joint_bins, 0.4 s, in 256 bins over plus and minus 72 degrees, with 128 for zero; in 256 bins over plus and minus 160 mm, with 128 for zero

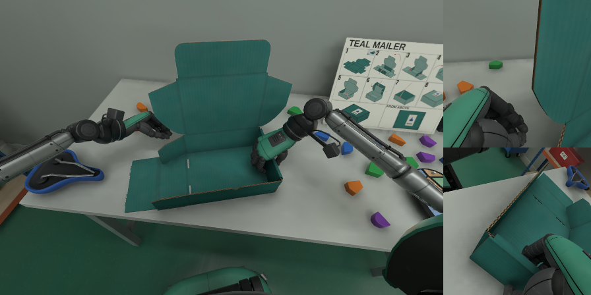R joints 20 52 -19 108 82 -84 -65, 404 -239 28, 2 -10 -99, -2 99 -10, 13, tips 18 34 123, 21 62 125, 4 61 124, -12 60 121, -27 62 109. L joints 61 45 -72 87 96 -26 15, 569 53 61, -12 -66 -74, -95 29 -10, 0, tips 14 -44 124, 22 -53 126, 4 -51 125, -13 -51 121, -28 -53 109. Torso joints 242. Base. Head -13 44. Camera 134 -18 508, 61 -16 -78, -22 -97 3

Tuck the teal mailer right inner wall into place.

125 129 135 127 139 128 123 44 127 127 128 128 127 128 128 129 129 128 129 128 128 129 128 128 128 128 128 128 128 128 0 128 128 128 128 128 128 128 128 128 128 128 128 128 128 128 128 128 128 128 128 128
